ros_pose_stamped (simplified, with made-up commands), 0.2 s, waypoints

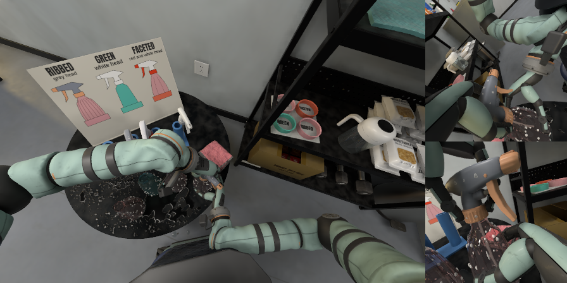R 439 -62 68, 66 56 -50, 65 -76 0, 64, tips 14 4 105, 18 80 106, 4 82 105. L 443 -62 153, 1 1 -100, 13 99 1, 26, tips 14 -18 105, 19 -57 105, 4 -57 105. Base. Head -12 34. Camera 333 -18 636, 41 -17 -90, -17 -98 10
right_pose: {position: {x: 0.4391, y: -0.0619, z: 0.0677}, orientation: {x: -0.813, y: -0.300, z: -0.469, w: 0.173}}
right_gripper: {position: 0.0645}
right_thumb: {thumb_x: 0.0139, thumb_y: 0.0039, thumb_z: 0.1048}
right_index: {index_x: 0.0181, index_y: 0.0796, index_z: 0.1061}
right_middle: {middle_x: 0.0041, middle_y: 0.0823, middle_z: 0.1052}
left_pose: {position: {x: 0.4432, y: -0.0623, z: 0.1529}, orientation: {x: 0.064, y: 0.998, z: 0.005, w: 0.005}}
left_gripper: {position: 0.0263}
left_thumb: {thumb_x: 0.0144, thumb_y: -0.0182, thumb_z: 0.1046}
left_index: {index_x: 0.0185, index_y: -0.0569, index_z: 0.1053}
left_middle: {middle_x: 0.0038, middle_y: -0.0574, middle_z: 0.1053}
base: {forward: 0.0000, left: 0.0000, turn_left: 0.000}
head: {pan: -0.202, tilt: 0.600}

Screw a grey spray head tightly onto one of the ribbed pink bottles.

right_pose: {position: {x: 0.4388, y: -0.0632, z: 0.0671}, orientation: {x: -0.767, y: -0.403, z: -0.442, w: 0.233}}
right_gripper: {position: 0.0496}
right_thumb: {thumb_x: 0.0144, thumb_y: 0.0308, thumb_z: 0.1013}
right_index: {index_x: 0.0175, index_y: 0.0635, index_z: 0.1065}
right_middle: {middle_x: 0.0043, middle_y: 0.0712, middle_z: 0.1053}
left_pose: {position: {x: 0.4440, y: -0.0627, z: 0.1493}, orientation: {x: 0.270, y: 0.963, z: -0.001, w: 0.005}}
left_gripper: {position: 0.0116}
left_thumb: {thumb_x: 0.0163, thumb_y: -0.0452, thumb_z: 0.0955}
left_index: {index_x: 0.0171, index_y: -0.0388, index_z: 0.0992}
left_middle: {middle_x: 0.0041, middle_y: -0.0470, middle_z: 0.1013}
base: {forward: 0.0000, left: 0.0001, turn_left: 0.000}
